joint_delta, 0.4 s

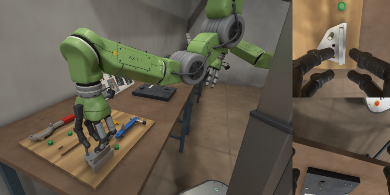R joints -5 -42 54 98 154 124 -9, 371 -96 112, 14 31 -94, -91 42 0, 126, tips 18 -74 147, 18 74 147, -18 74 147, -18 -74 147. L joints 94 -12 52 69 54 -140 -1, 56 596 98, 0 0 -100, -78 -62 0, 19, tips 18 18 147, 18 -18 146, -18 -18 146, -18 18 146. Torso joints 812. Base. Camera -330 617 391, 84 -38 -39, -40 -91 1

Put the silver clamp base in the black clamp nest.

L498513445509449569452501t500500499i500500500m500500500r500500500 B500500500
